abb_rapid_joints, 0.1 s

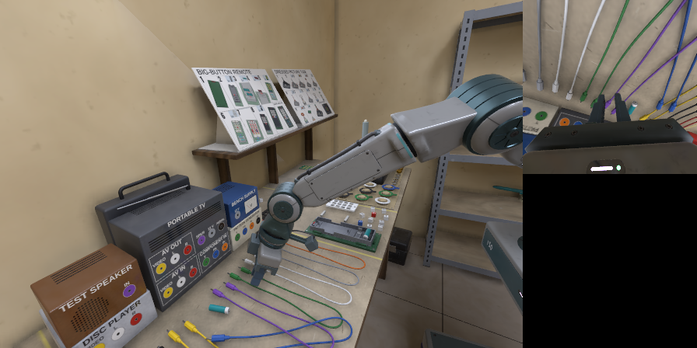R joints -42 55 -29 73 30 35 -17, 715 293 51, 39 8 -92, -40 91 -9, 17. Torso joints 432. Base. Camera 465 689 479, 44 -84 -33, -90 -43 -9
MoveAbsJ [-41.7,55.3,-28.7,73.1,29.7,35.1,-16.8], vmax, fine, tool0;
g_MoveTo 17.3;
Set_torso [431.9];
Set_base [0.0,0.0,0.0];

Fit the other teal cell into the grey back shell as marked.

MoveAbsJ [-43.9,62.4,-32.8,61.7,31.5,35.2,-3.6], vmax, fine, tool0;
